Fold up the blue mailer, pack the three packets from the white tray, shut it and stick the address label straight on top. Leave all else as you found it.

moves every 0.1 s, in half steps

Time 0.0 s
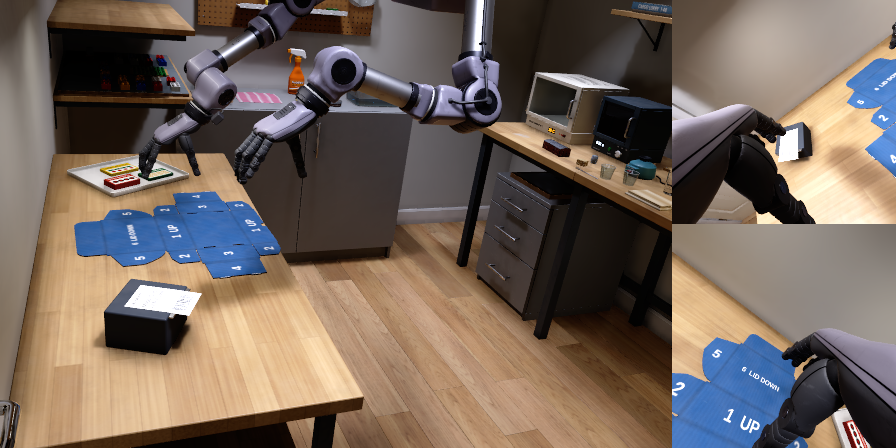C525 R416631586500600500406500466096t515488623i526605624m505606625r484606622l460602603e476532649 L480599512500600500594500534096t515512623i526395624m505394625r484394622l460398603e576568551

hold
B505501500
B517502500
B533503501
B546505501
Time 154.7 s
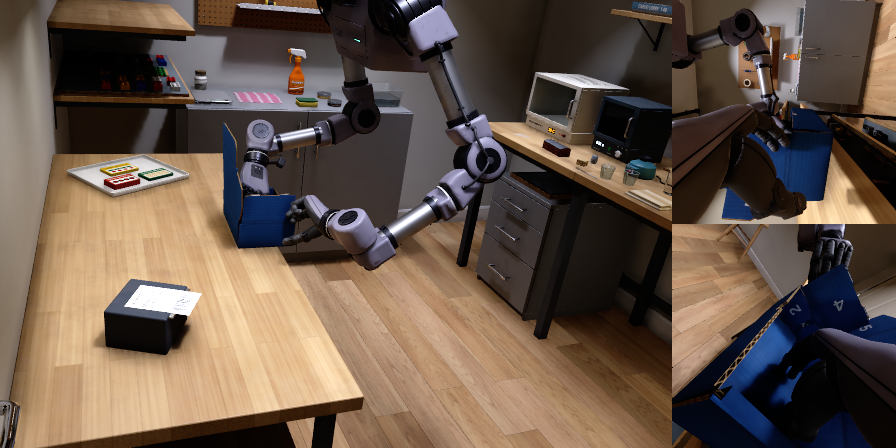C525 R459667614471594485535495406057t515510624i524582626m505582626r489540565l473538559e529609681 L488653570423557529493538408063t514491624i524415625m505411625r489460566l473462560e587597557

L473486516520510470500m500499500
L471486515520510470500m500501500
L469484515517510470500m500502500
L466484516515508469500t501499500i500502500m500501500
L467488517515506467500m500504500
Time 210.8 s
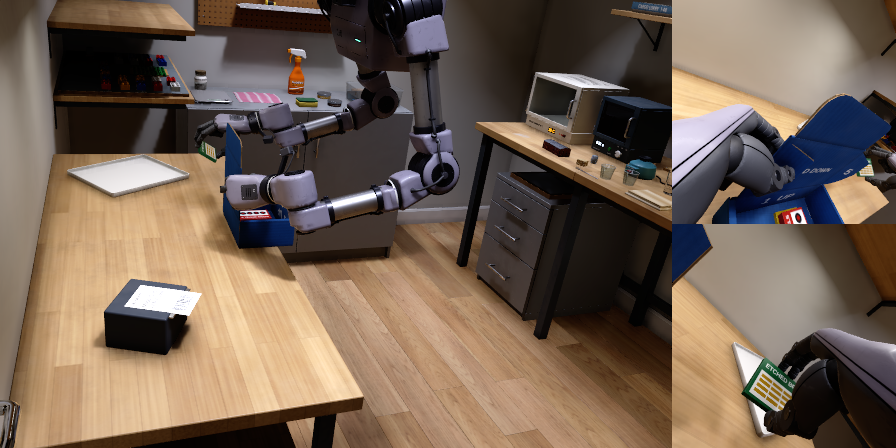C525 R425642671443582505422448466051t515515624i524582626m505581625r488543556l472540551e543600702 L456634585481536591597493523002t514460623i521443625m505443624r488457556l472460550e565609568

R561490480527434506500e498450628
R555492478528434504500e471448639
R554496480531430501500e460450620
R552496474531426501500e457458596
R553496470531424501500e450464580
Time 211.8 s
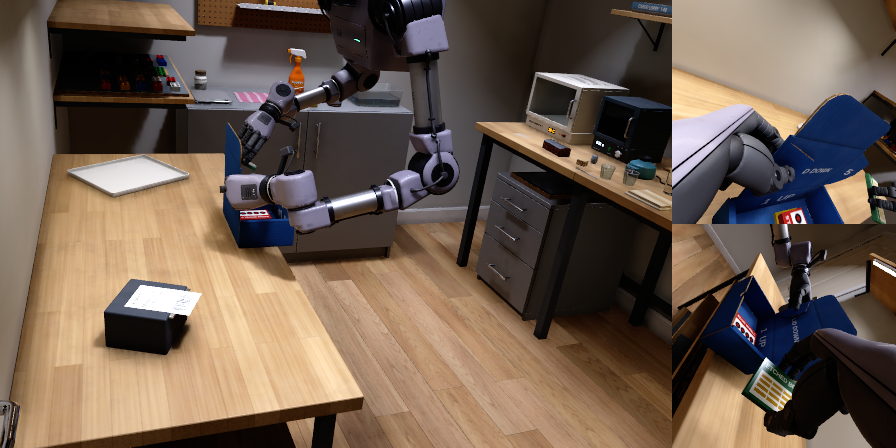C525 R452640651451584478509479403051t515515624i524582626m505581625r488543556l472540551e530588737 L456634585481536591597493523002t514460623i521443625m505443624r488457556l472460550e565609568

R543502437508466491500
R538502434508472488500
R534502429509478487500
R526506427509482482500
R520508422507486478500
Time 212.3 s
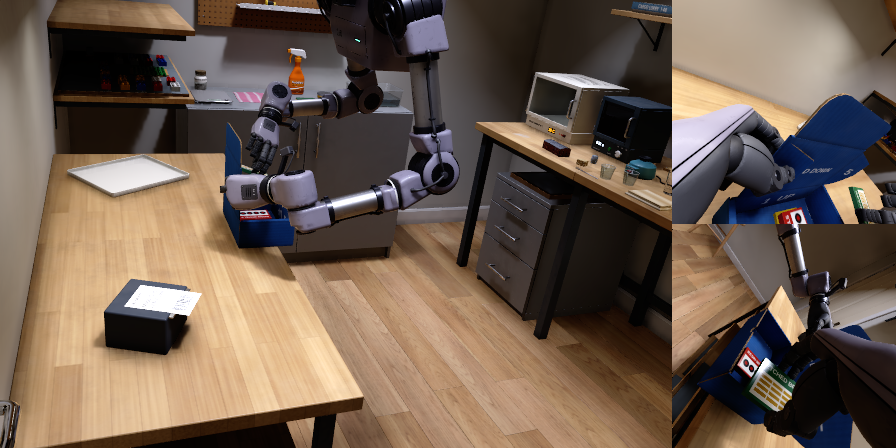C525 R461642633465591476527485405051t515515624i524582626m505581625r488543556l472540551e533601715 L456634585480536591597493523002t514460623i521443625m505443624r488457556l472460550e565609568

R511510421509486475500
R506512421511486472500
R504516428513486473500
R503524437513488477500
R502548461512492486500 Lt504476489m500515492
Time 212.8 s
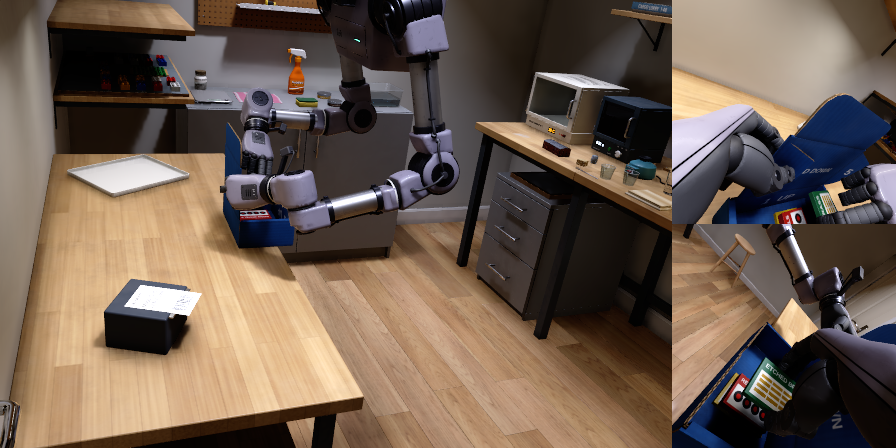C525 R463647615488598483534488407051t515515624i524582626m505581625r488543556l472540551e527610684 L456634585480536591597493523002t514460623i521443625m505443624r488457556l472460550e565609568

R501574484512498496500
R503572499509500501500
R504554501506500502500
R500528500503502502500
R500514500
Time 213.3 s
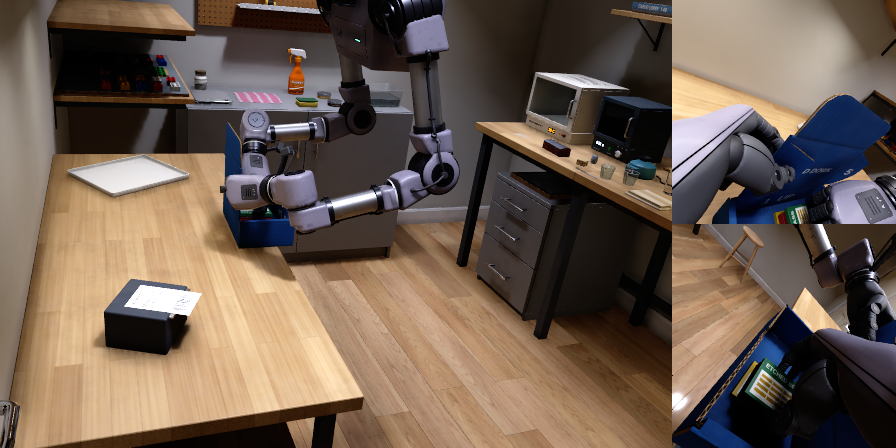C525 R464661615488599489534494406051t515515624i524582626m505581625r488543556l472540551e526610680 L456634585481537591597493523002t514460624i521443625m505443624r488457556l472460550e565609568

hold
hold
Rt500512499i501496500 Lt503478491i500509497m500513493
R500502500t500518497i500493499m500490498 Lt501490496i500504498m500506497
Rt501517497i500493499m500491498 Lt500500499i500500499m500501500
Rt501507499i500497500m500496499 Lt500501500i500499500m500499500
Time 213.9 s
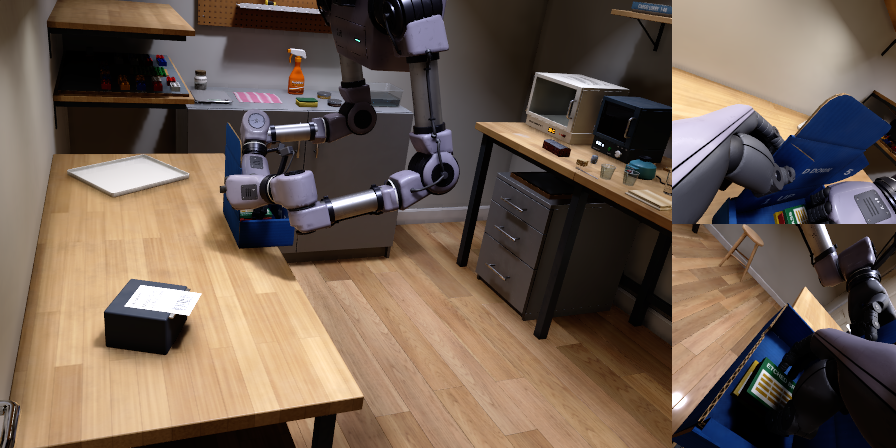C525 R464661615487599489534494406050t514516624i524582625m505581625r488543556l472540551e527610680 L456634585481537591597493523004t514461624i521442625m505442624r488457556l472460550e565609568

Rt501500500i500500501m500499500
Rt500499500m500501500 L500502500i500499500
Ri500500499 L498502499500504500500t500499500m500499500
R500488500498498499500t501500500i500500499 L499504497500508500500t500503500i500496500m500496500
R499470502t500499500i500501500m500501500 L498504496500508500500t501503500i500499501m500498500r500502504l500501503
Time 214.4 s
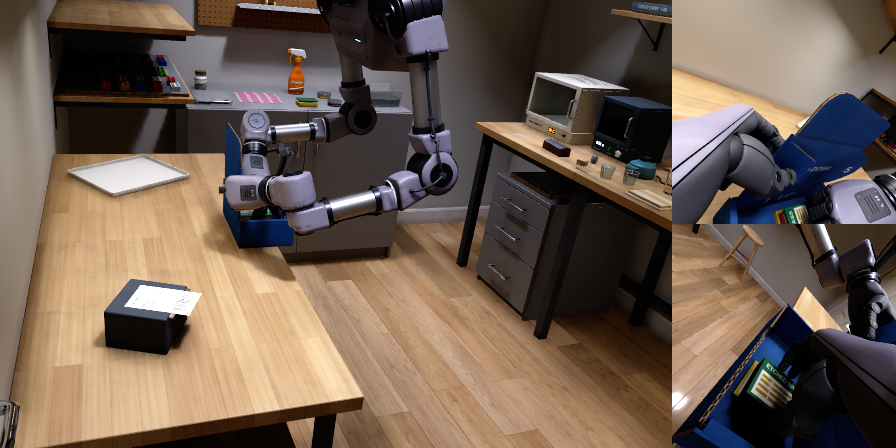C525 R464661615488599489534493406054t514514624i524583625m505583625r488543556l472540551e526610680 L456635585483537592598493521010t514464624i522440625m505440625r488457556l472460550e564609567

R499448502493498503500t500498500i500503500m500502500 L501504496498508499500t501506499i500497500m500496500l500502504
R500430500487498508500t500497500i500501500m500499500r500499504l500498503 L503504492496510499500i500499500m500499500r500501505l500501504
R497420512484500506500i500499500m500499500r500499505l500499504 L505504489496510499500t501506500i500495500m500496501r500501505l500501504
R492420531483504501500t501498500m500500499r500499505l500499504 L506504487494510498500t500505500i500495500r500501505l500501504
R488432559478510486500m500501500r500499505l500499505 L505502489494510498500t500507500i501493500m500494500l500501503
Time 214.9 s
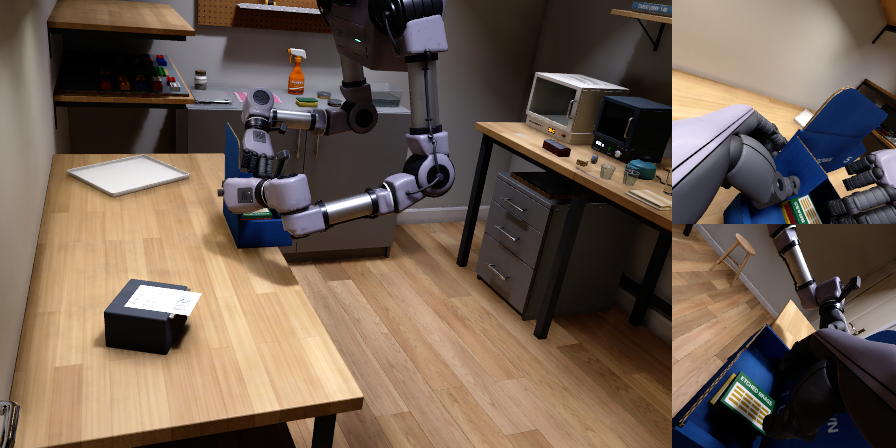C525 R463643617484596478535485407057t514511624i524584626m505583625r488541561l473539554e527609686 L457636582491540591599493513024t515473624i522434625m505434625r489460563l473462557e562609563

R485444581470518469500r500499505 L506502487493512500500i500497500m500497500r500500502l500501502
R478452588468524458500t500499500l500499503 L511506472491514499500i500496500m500495500
R471458581469526456500 L517508452487516498500t500500501r500500501l500500501
R462460566470526459500t500498500i500501500m500501500l500500501 L523506443484516502500t500503501i500495500m500494500
R452462559470526459500t500499500l500500501 L521504457485514505500t500501500i500498500m500498500
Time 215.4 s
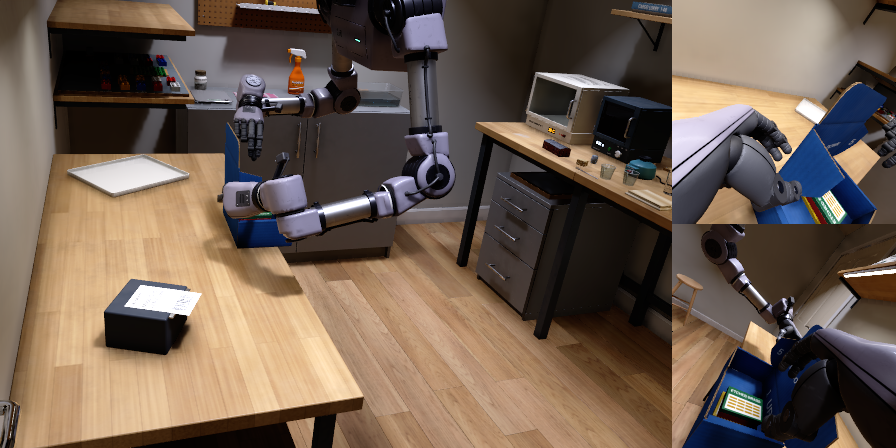C525 R458629636508588454507453412059t515510624i524584626m505584625r489540566l473538559e514603721 L461638573502549587600494501037t515479625i523427625m505427625r489460566l473462559e560607552

R445464555470524461500t500498500i500502500m500502500 L521504478486510510500t500502500i500498500m500497500
R441466547470524461500t500499500i500501500m500501500 L522502488485508519500t500501500i500501500m500501500
R445470529470524461500t500498500i500501500m500501500 L527502496487504527500i500500501m500500499
R452478512470526461500t500499500 L527502499486502532500i500501500m500501500
R458484492470526461500t500498500i500501500m500502500 L531502501487500535500t500499500
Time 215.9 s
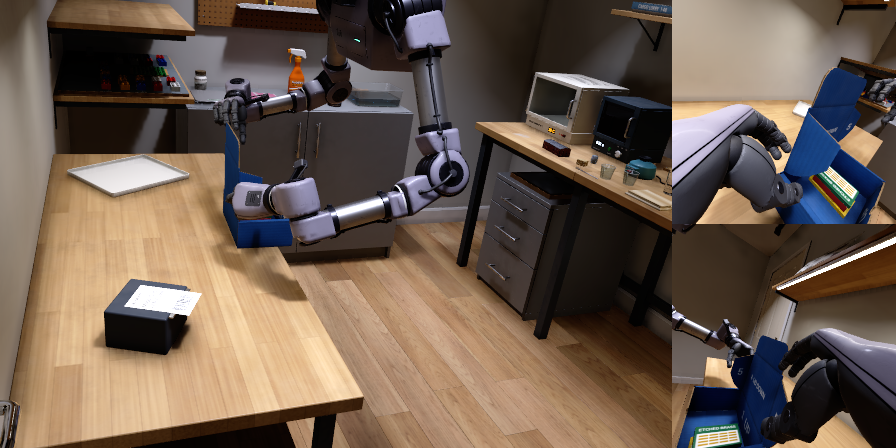C525 R445620644523567429470436429062t515508624i524585626m505585625r489540566l473538560e509599729 L467639569497559580599512495039t515480625i523426626m505426625r489460566l473462559e567604550

R458488477470526459500t500499500m500501500 L531502504487500539500
R465492473472522465500t500499500i500502500m500501500 L530502505485500541500m500501500
R475494476480516475500i500501500 L529502507485502541500t500499500
R485496486490510486500 L529502510483504537500i500501500
L527504510483504534500t500499500m500501500
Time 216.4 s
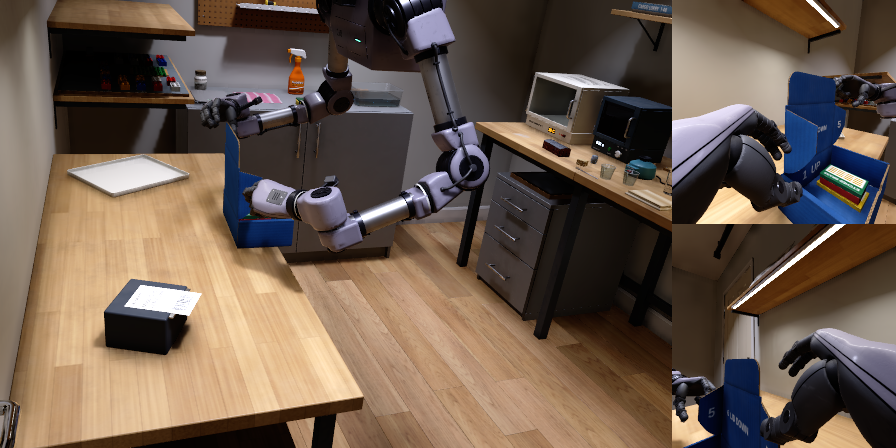C525 R437617638525544414443435450065t515507624i524587626m505587625r489540566l473538560e510605718 L474639570476565572589544490037t515479625i523427625m505427625r489460566l473462559e578601555

L526504512480506530500t500497500
R500500500500500500500 L526504515478508526500t500499500
L527502517475510524500t500498500i500501500m500501500
L529502521474510521500t500494499i500503500m500503499r500500499l500500499
L530502524472512520500t500498500i500502500m500502500r500500501l500500501
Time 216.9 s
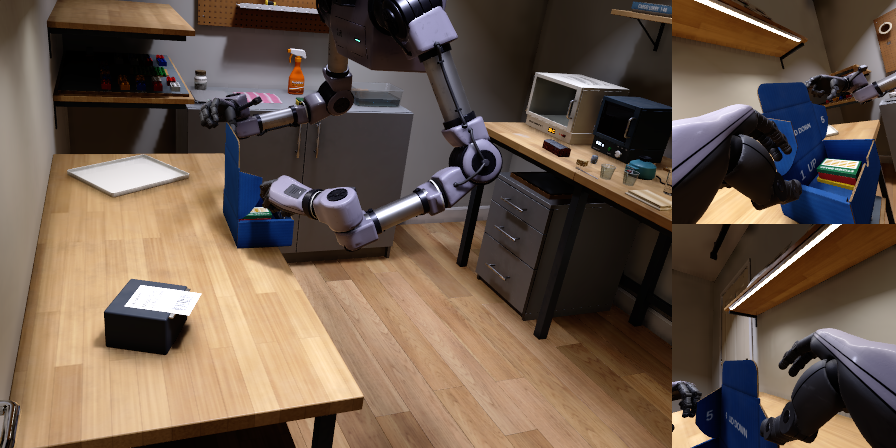C525 R437617638525544414442435450065t515507624i524587626m505587625r489540566l473538560e510605718 L481640574464572560575560473032t515476624i523429625m505429625r489460566l473462559e586598559

L527502527472512517500t500497500m500502500r500501500l500500501
L526504529470512516500t500501500m500499500r500500501
L523506531469512515500t500499500i500501500m500501500
L517506533469512515500t500495499i500503500m500503500r500500499l500500499
L511508531470512514500t500499500i500502500m500501500r500500499
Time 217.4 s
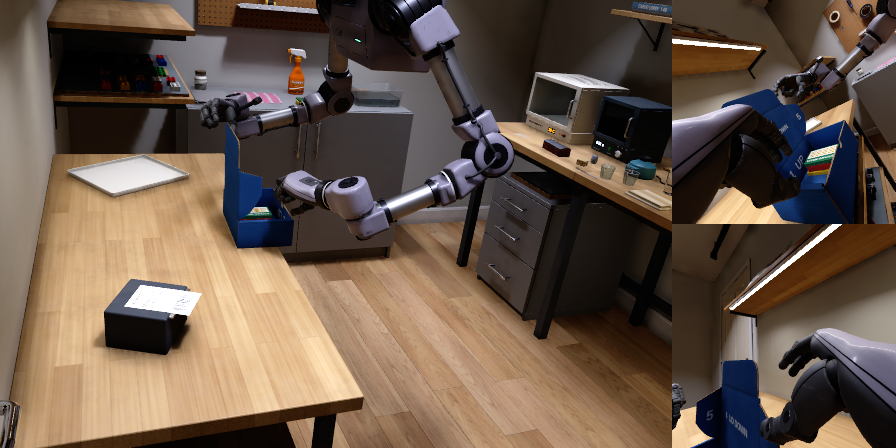C525 R437617638525544414442435450065t515507624i524587626m505587625r489540566l473538560e510605718 L487642581458580543562560449027t515473624i522431625m505431625r489460566l473462560e592595564

L503508533470512514500
L496508536468512513500t500496499i500502499m500502499
L492510538466512511500t500500501i500502500m500502500r500500501
L489512538466512511500t500499500i500501500m500501500
L485514538467512510500t500502501i500498501m500499501l500500501
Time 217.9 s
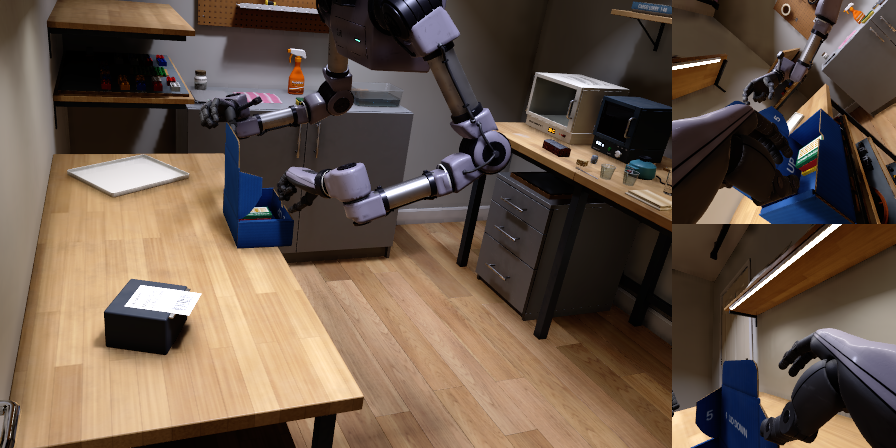C525 R437617638525544414442435450065t515507624i524587626m505587625r489540566l473538560e510605718 L486645589452585523549547427023t515471624i522434625m505433625r489460566l473462559e593596574

L483514537467512507500t500499500i500502500m500502500
L482516531469514504500t500496499m500502500r500500499l500500499
L478520526468516498500t500499500i500501500m500501500r500500499l500500499
L471528522467518493500t500501500m500501500r500501500l500501500
L464538519465520487500i500501500r500500501l500500501
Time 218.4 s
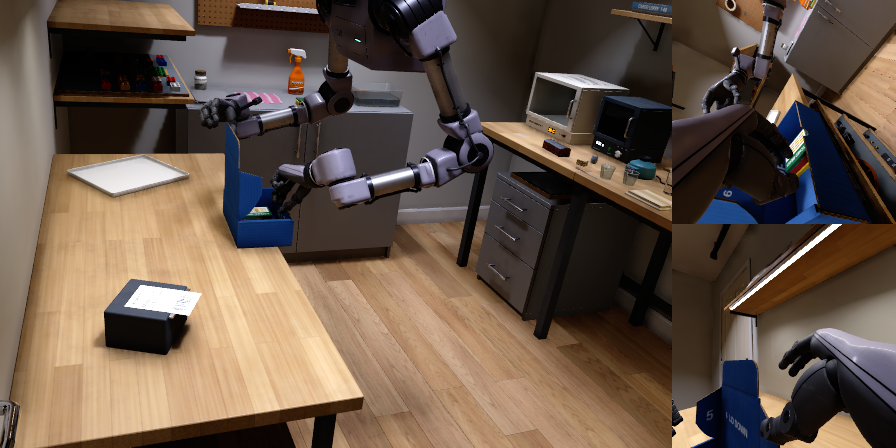C525 R437617638525544414442435450065t515507624i524587626m505587625r489540566l473538560e511605718 L480650597453588503537523410020t515470624i522435625m505435625r489460566l473463559e585600587

L462546514473518487500i500501500
L463552509483512489500
L472556503490506493500
L481560497
L487552494
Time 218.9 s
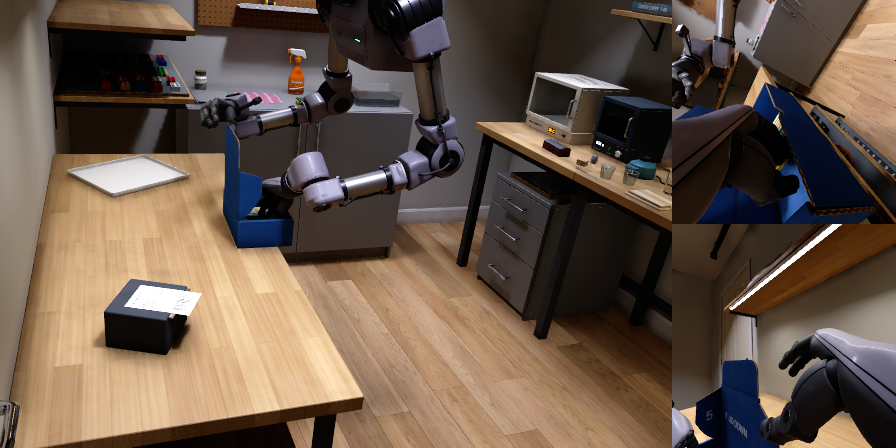C525 R437617638525544414442435450065t515507624i524587626m505587625r489540566l473538560e511605718 L472664598459591493530506405021t515471624i522436625m505435625r489460567l473462560e572606592

L492538495
L495520497
hold
Li500498501
R500500500 L499516497498500499500
hold
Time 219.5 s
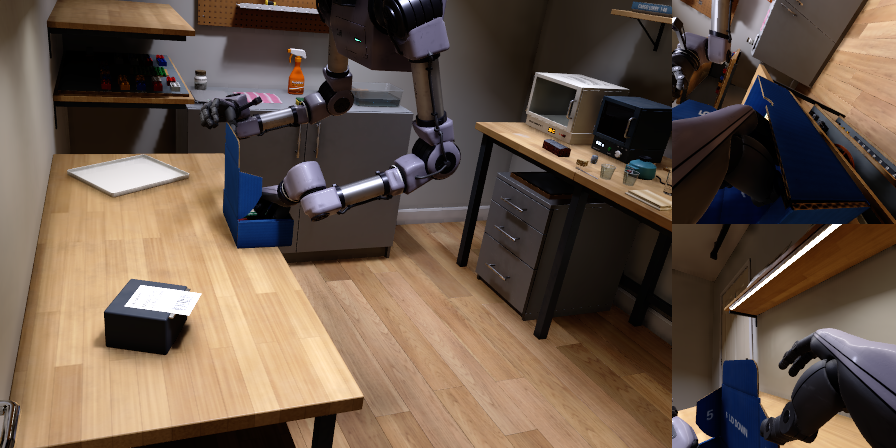C525 R437617638525544414442435450065t515507624i524587626m505587625r489540566l473538560e511605717 L471667598459591494530507405020t514471624i522437625m505435625r489460567l473462560e570607591

R506500473501500498500 Li500498501
R514502435501502496500
R521504413 Lt501498500r500500499
R520506418501500498500i500499500 Lt501494499i500501500m500502499r500500498l500500498
R517508437 Lt501493499m500503499r500500497
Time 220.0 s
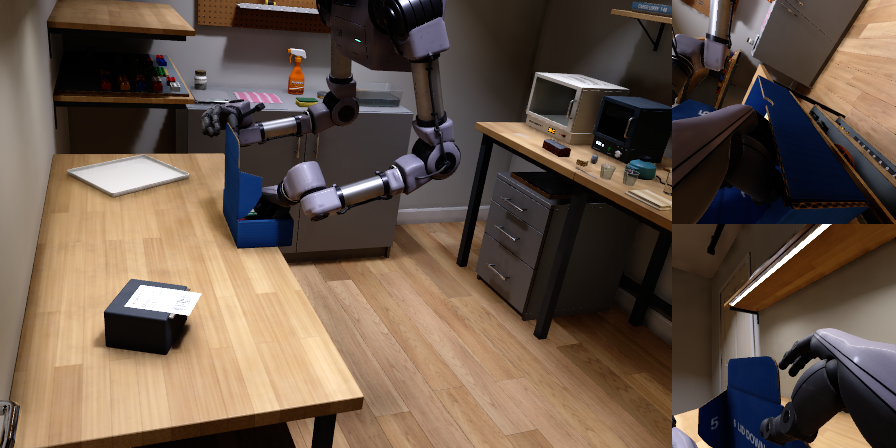C525 R441618622525544414441437450065t515507624i524586626m505587625r489540566l473538560e514609703 L471667598459591494530507405016t514468624i522437624m505437624r489460565l473462559e570607591

R512506455t500501500i500501500m500499500 Lt501495499r500500497l500500497
R509504475497496512500t500503500i500497500m500497500 Lr500500497
R503500488493492526500t501505500i500498500 Lt500501500r500500497l500500498
R499498497489488538500t500501500i500501500m500499500 Lt500506501i500498501m500497501r500499500l500499500
R498498499488486545500t500502500i500499500m500497500 Lr500500505l500500503
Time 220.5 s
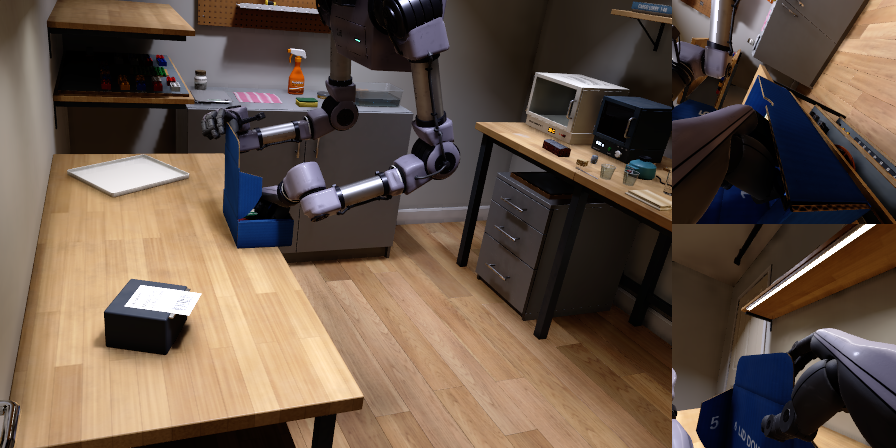C525 R443619617522544413458423451060t515510624i524586626m505584625r489540566l473538560e514611695 L471668598459591495530508405014t515466623i522438624m505437625r489459562l473462556e570607591

R500498500489484546500t500501500i500500499m500499500 Lt500506501i500497502m500498501r500500505
R503500499492486542500t500508500i500496500m500496500r500500499l500500499 Lt500506501
R507500500491488539500t500501500i500499500m500498500r500500501l500499500 Lt501506501i500496502l500500501
R513500502490486541500m500499500 Lt501505502
R518500502493486541500t499505500i500496500m500498500r500500499l500500499
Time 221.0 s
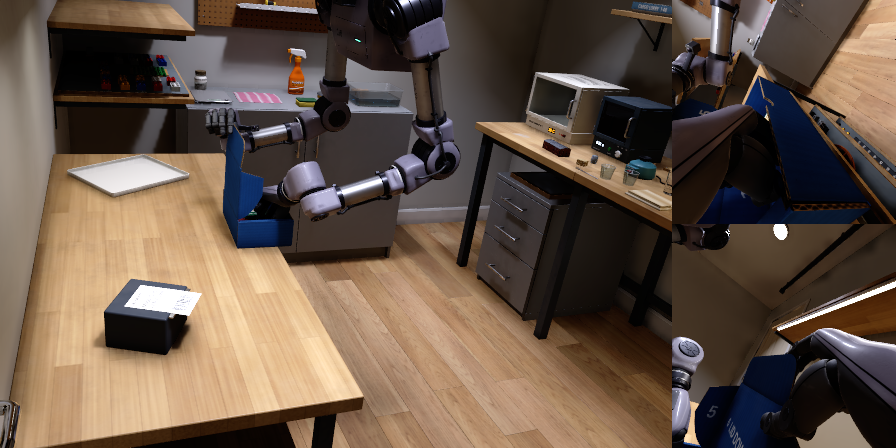C525 R444618617516543411497410456055t517512624i524584625m505581625r489540566l473537559e508612693 L471667598459591495529508405018t515469624i522437625m505436625r489460566l473462559e570607591

R519500503493488541500t498508499i500495500m500497499r500500497l500500498 Li500495502
R519500503493490541500t498508499l500500497 L501516498
R518502502493490541500r500500497 Lt501506501i500495502
R516504501494490542500t496505500r500500497l500500497
R515508503496490543500t495503500 Lt500506501i501494502
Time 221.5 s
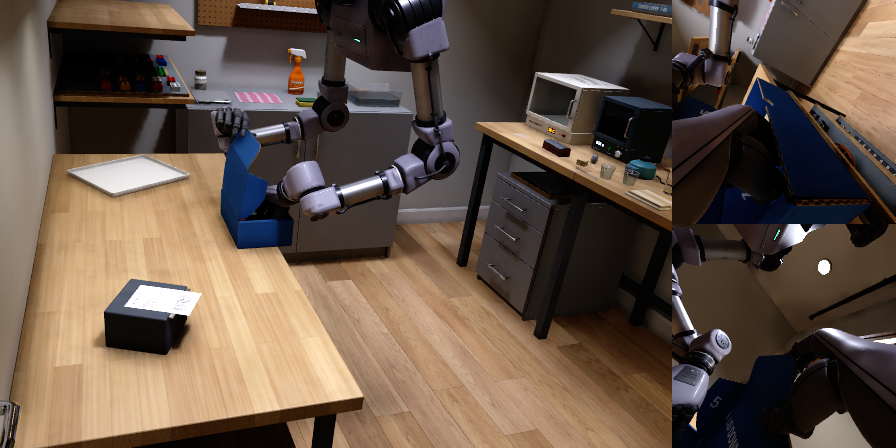C525 R449619618508542410532413462050t520516624i524583625m505578624r489540561l473537555e507612693 L470667598459591494530507405018t515470624i522438625m505436625r489460566l473462559e570607591

R515510503498490544500t495502500m500501501l500501499 Li501493502
R515514503498492544500t495500500i500499500r500500505l500501505 Lt500506501i501492502
R513518502498492547500i500496500m500499501
R512522500500490548500t495502500i500498500m500498500l500500503 Li501491502
R509528501502490549500t497511498i499492499m500493498r500500499l500500499
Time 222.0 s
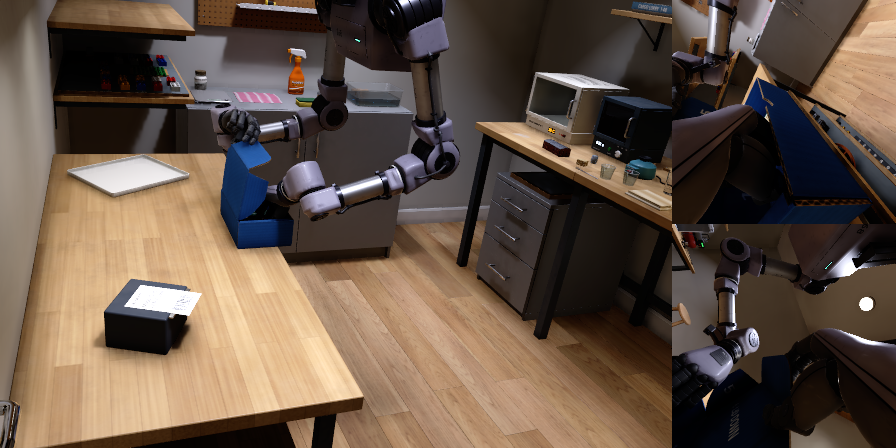C525 R452622619498541409565432468043t518522624i524582625m505577625r489540566l473538559e507612695 L470667598459591494530507405019t515470624i522438625m505436625r489460566l473462559e570607591

R506532502502492549500t498520495i499488499m500489497r500500497l500500497 Lt500506501i501490502
R505528503502492542500t500523493i499485498m500488496
R502520504502494530500t500514495m500493498r500500497l500500498 Li501490501
R502508508505498510500t500502499i499491499m500499500r500500499
R502496516506504494500t499489504i500495500m500503502r500500502l500500501 Lt501505501
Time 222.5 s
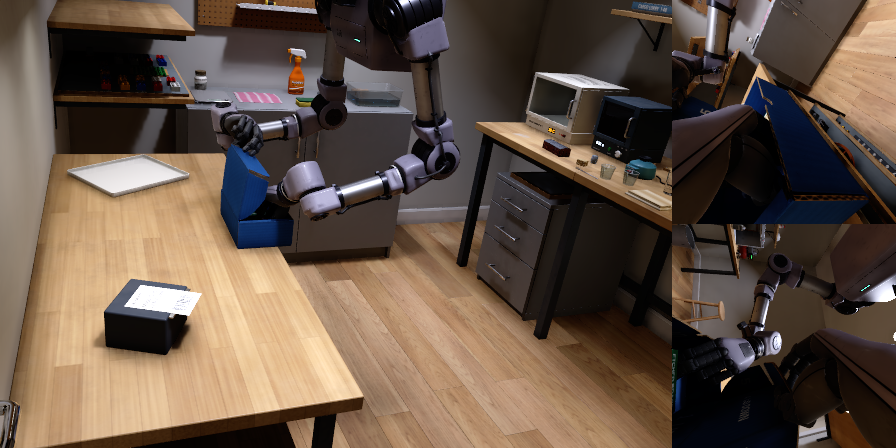C525 R452626620492541409581450470012t517542619i523573625m505566622r489540562l473538556e506611697 L471667597459591494530507405020t515471624i522435625m505436625r489460566l473462559e570607591

R499486531508508477500t498478506i500501501m500509503r500500504l500500503 Li501491502
R496478543511512462500t498483505i500498501m500505503l500500503
R488480559512514453500t499487502i500501500m500505501r500500502l500500502
R477488568512516453500t500496501i500497500m500500501
R469498573513516451500t500495500i500501499m500503500
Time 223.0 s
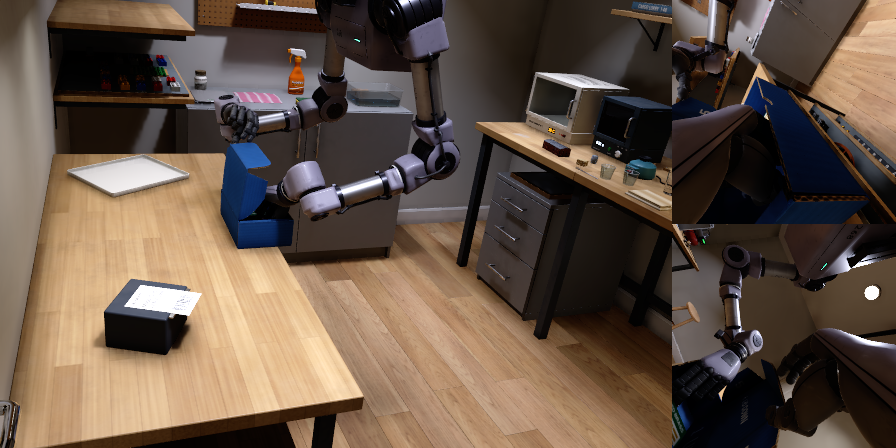C525 R449623633498551414556429457038t515521624i523574626m505573625r489540566l473538559e506608709 L470667597459591493530507405020t515471624i522436625m505436625r489460566l473462559e570607591

R467502569513516451500t500494500i500503499m500505500
R467502555512516448500i500504500 Li501491503
R470504538512516448500t500499500i500500501m500501500
R470508524512518448500t500499500i500501500m500501500
R470514516512518448500
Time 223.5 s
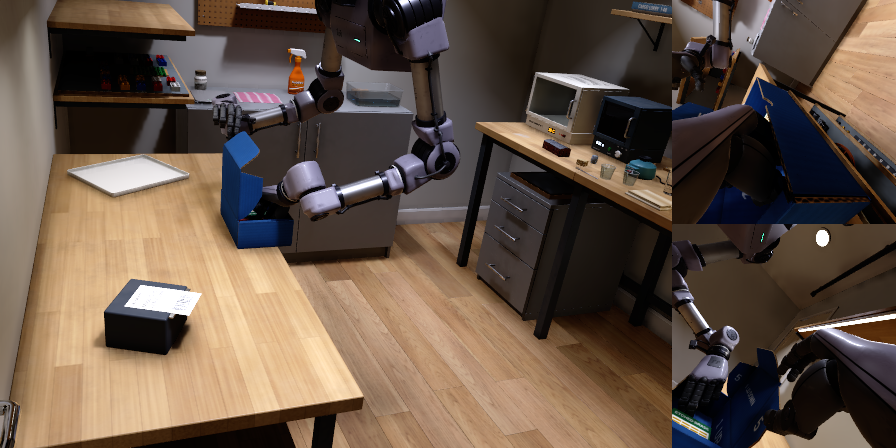C525 R441624645511558419513418444046t515516624i523577625m505577625r489540566l473538559e503604719 L470667597459591494530507405021t515472625i522437625m505436625r489460566l473462559e570607591

R469518515514518445500
R467520514514516445500t500501500i500500501 Lt501504501i501489502
R465522513513516447500i500499500 Lt501503501
R466524511511516450500i500499500
R473522509510514459500 Li501489502
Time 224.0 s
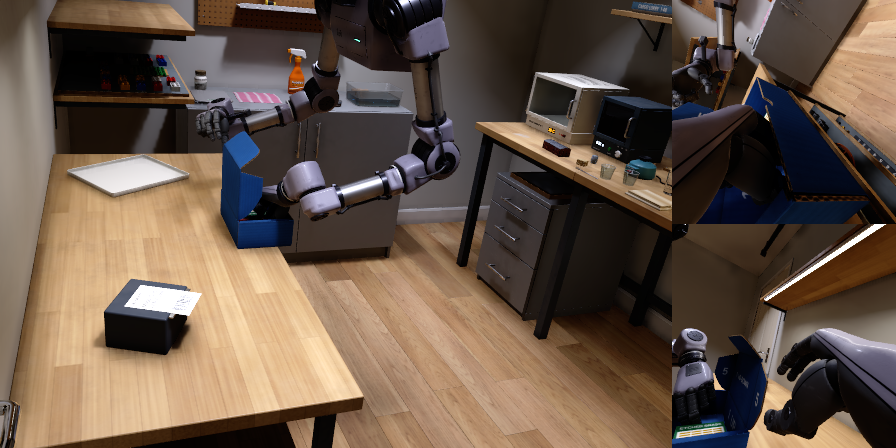C525 R433630648528557423467430437046t515517624i523577625m505578625r489540566l473538559e499604719 L471667597459591494530507405021t515471625i522436625m505436625r489460566l473462559e570607591

R477518509509512465500m500499500 Lt502503501i501489502
R486510507505508477500t500499500
R495504504504504491500 Li501489502
hold
hold
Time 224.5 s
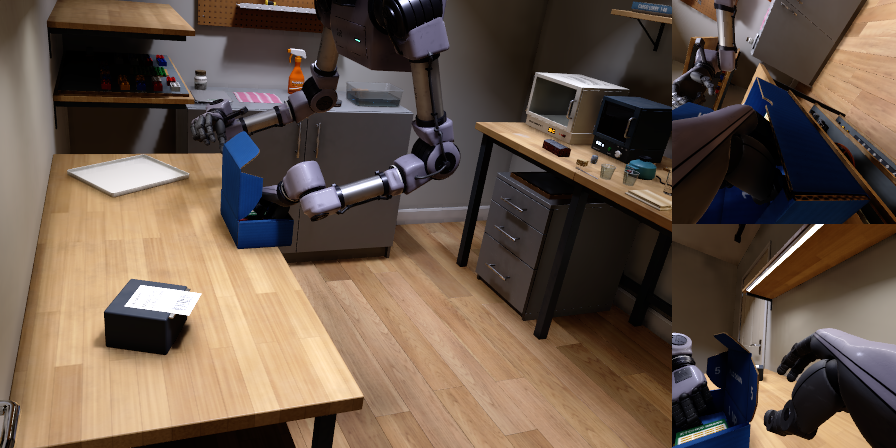C525 R431632649532556423455438436046t515516624i523577625m505577625r489540566l473538559e498604719 L471667597459591494530507405020t515471625i522436625m505436625r489460566l473462559e570607591

R499500502 Lt502503500i501489502
hold
R498502499501502496500t500501500
R496508495504504486500
R492514490507506474500 Li501488502
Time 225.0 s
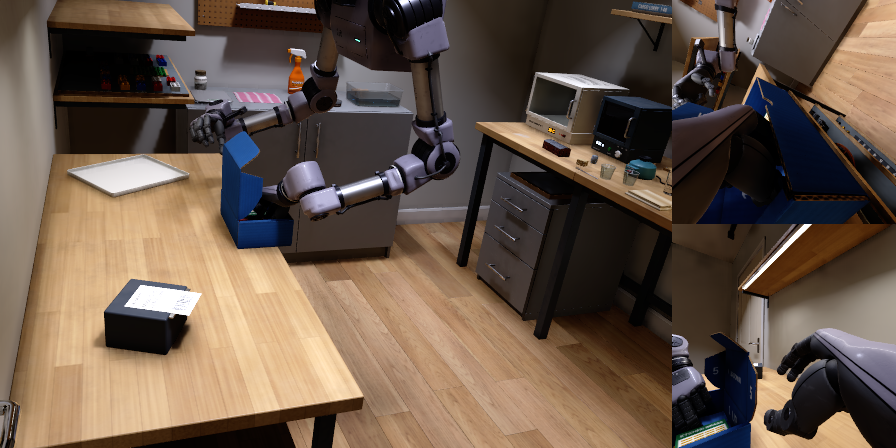C525 R430633648534555424450442436046t515516624i523577625m505577625r489540566l473538559e498604719 L471667597459591494530507405021t515472624i522436625m505436625r489460566l473462559e570607591

R487516487509508468500 Lt502502501
R485518486510510463500
R486518488510510463500 Lt502502501
R486520488510510463500
R487520487511510464500 Lt502502500
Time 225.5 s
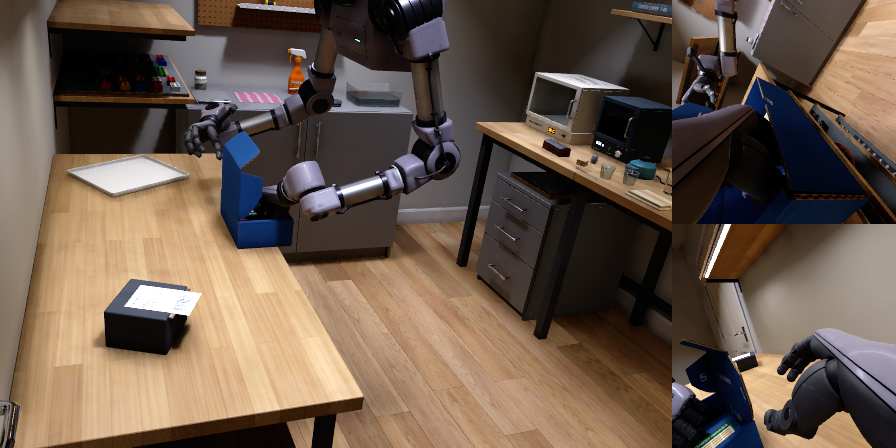C525 R427637644545548425429468437046t515517624i523577625m505577625r489540566l473538559e495606715 L471667597459591494530507405021t515471625i522435625m505436625r489460566l473462559e570607591

R488518485511510464500
R485518486510510463500i500499500
R487520484509510465500
R486520481509510468500
R489518481507508474500
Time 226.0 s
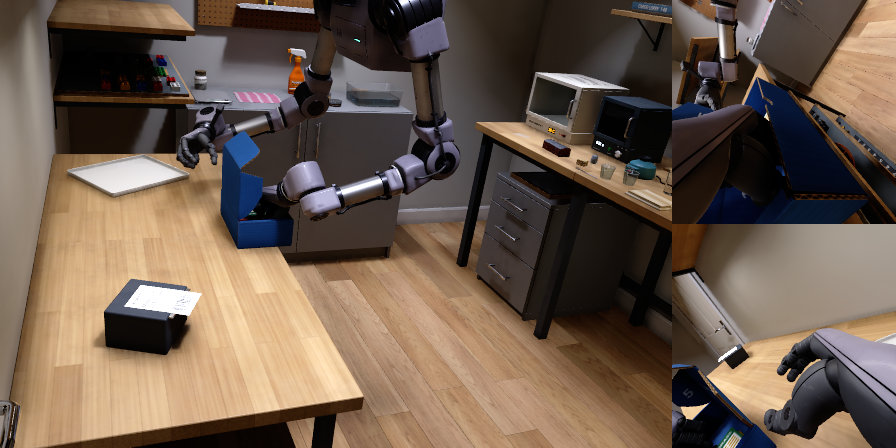C525 R424642639552538424418497442045t515517624i523576625m505577625r489540566l473538559e492607710 L471667597459591494530507405021t515471624i522436625m505436625r489460566l473462559e570607591

R491516480506504480500m500499500 Lt502501501
R494512472505502489500t500499500i500501500m500501500
R502508453m500501500
R514502445t500498500i500503500m500503500
R531498468t500497500i500503500
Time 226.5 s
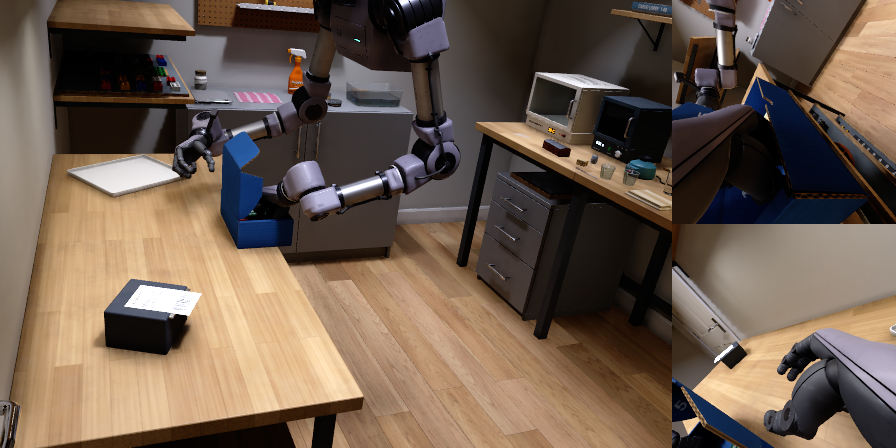C525 R425644628554536424418504444048t515515624i523578625m505579625r489540566l473538559e491609703 L471667597459591494530507405020t515470625i522435625m505436625r489460566l473462559e570607591

R545498496t500498500
R554498512t500497500i500503500m500503500
R556498506i500502500m500502500
R553498492t500496500i500502500m500502500
R550498478t501496501i500499500m500499500
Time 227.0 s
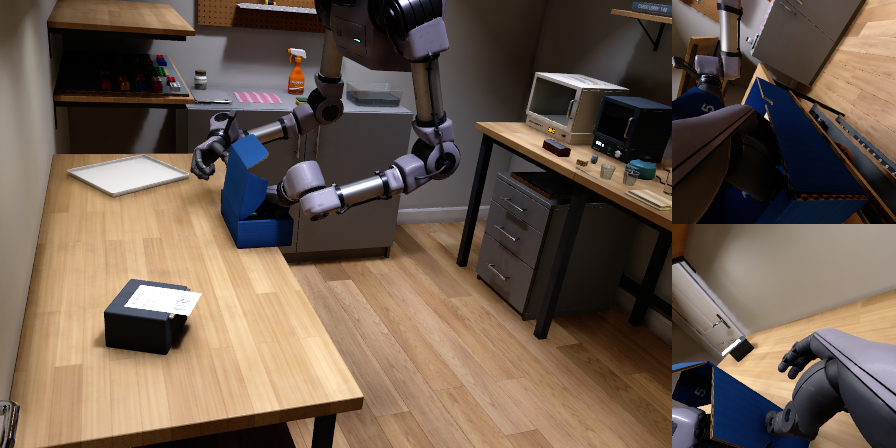C525 R438643628554537424417504444051t513515624i524582625m505582625r489540566l473538559e503610705 L471667597459591493530507405020t515471625i522435625m505436625r489460566l473462559e570607591

R539492466t502496501i500499500 Lt502501500
R528484461t502500500i500498500m500498500
R516478465t502503500i500499500m500499500
R510476473t502510499i500496499m500497499r500500499l500500499
R505478482500502500500t502511499i500496500m500496499r500500497l500500498 Li501490502
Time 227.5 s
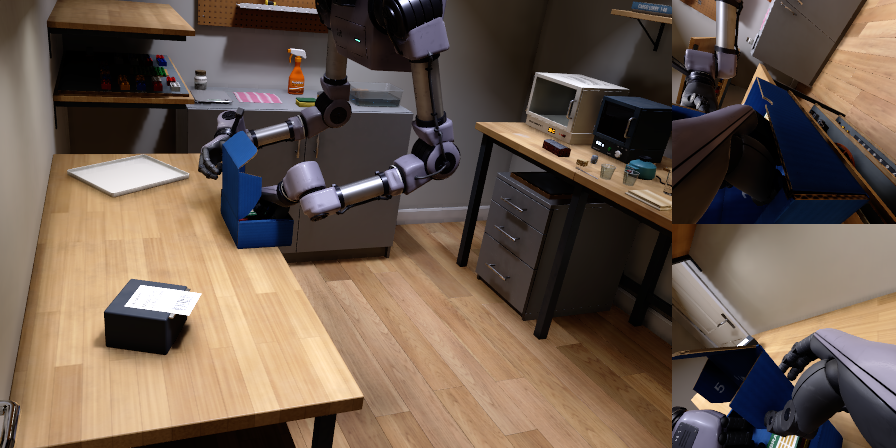C525 R443639619554537424418504444046t514518624i523578625m505579625r489540565l473538559e509611701 L471667597459591494530507405021t515471624i522435625m505436625r489460566l473462559e570607591

R503482488500504500500t501506500i500498500m500498500l500500497
R501482491498506499500t501505500i500497500m500497500r500500497
R503484492500506500500t501505500i500497500m500497500
R502486494500506500500i500497500m500497500
R501492496500506500500t501506499i500497500m500497500
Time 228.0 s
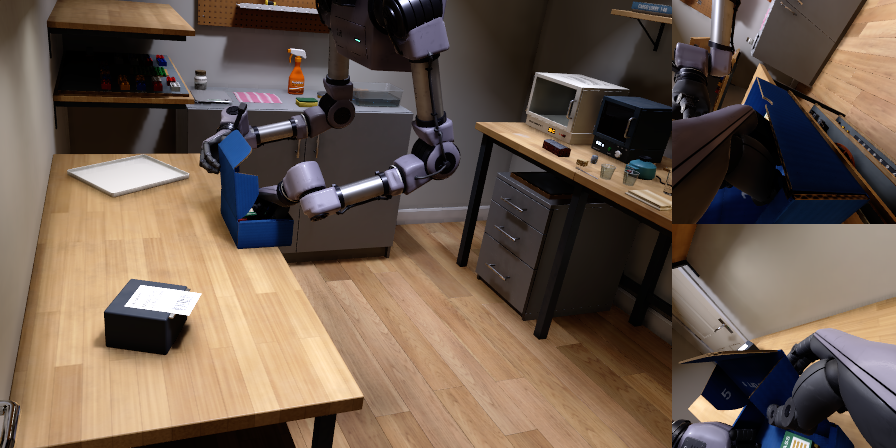C525 R443635617550537422415504448036t514523624i523574625m505574625r489540562l473538556e512611700 L471667597459591494530507405021t515471624i522435625m505436625r489460566l473462559e570607591

Ri500497500m500497500
R501498498501504498500t501505499i500497500m500497500
R498500499501506498500t501505500
R498500499500506500500i500498500m500498500
R498500499500506500500t501505500i500497500m500498500
